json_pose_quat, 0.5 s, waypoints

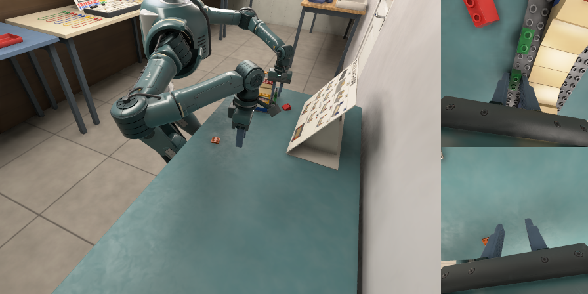R 269 -423 151, 0 0 -100, -28 -96 0, 38. L 502 105 24, 0 0 -100, -96 27 0, 21. Base. Camera 171 -1013 632, 5 75 -66, 100 -1 5
{"right": {"position": [0.269, -0.423, 0.151], "rotation": [0.000, -0.990, 0.140, -0.001], "gripper": 0.038}, "left": {"position": [0.502, 0.105, 0.024], "rotation": [0.001, -0.605, 0.796, 0.000], "gripper": 0.021}, "base": [0.000, 0.000, 0.000]}

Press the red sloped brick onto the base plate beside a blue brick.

{"right": {"position": [0.269, -0.422, 0.151]}, "left": {"position": [0.503, 0.099, 0.052], "rotation": [0.002, -0.706, 0.708, 0.000], "gripper": 0.050}}
